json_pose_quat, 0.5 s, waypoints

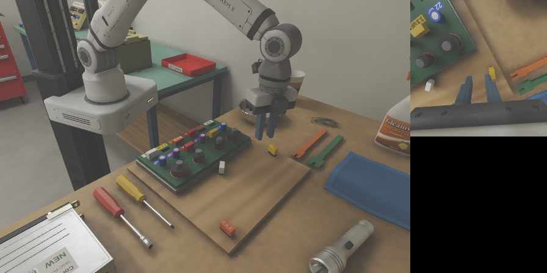R 677 -132 82, 0 -1 -100, 73 69 -1, 23. Camera 743 -713 443, -30 77 -55, 92 38 2
{"arm": {"position": [0.677, -0.132, 0.082], "rotation": [0.001, 0.395, 0.919, -0.004], "gripper": 0.023}}

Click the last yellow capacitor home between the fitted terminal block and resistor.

{"arm": {"position": [0.704, -0.116, 0.062], "rotation": [0.003, 0.337, 0.942, -0.003]}}
